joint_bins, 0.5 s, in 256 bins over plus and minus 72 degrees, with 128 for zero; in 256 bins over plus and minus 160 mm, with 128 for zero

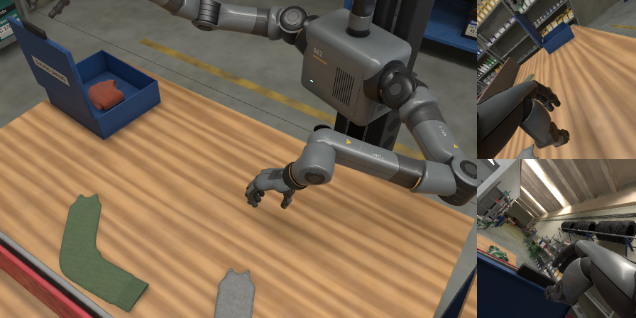R joints 63 65 -9 63 61 -49 -3, 752 -537 402, 69 -2 -72, 72 -2 69, 40, tips 17 19 123, 26 75 125, 6 75 125, -15 76 121. L joints 39 76 -23 120 100 -70 -15, 523 197 114, -1 0 -100, -45 89 0, 50, tips 17 -14 123, 27 -80 125, 6 -80 124, -16 -80 121. Torso joints 528. Base. Camera 1040 746 1045, -41 -55 -72, -80 60 -1

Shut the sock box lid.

123 122 127 125 125 137 127 106 128 128 128 128 128 128 128 128 128 128 128 128 128 128 128 128 128 128 128 133 128 128 128 128 128 128 128 128 128 128 128 128 128 128 128 128
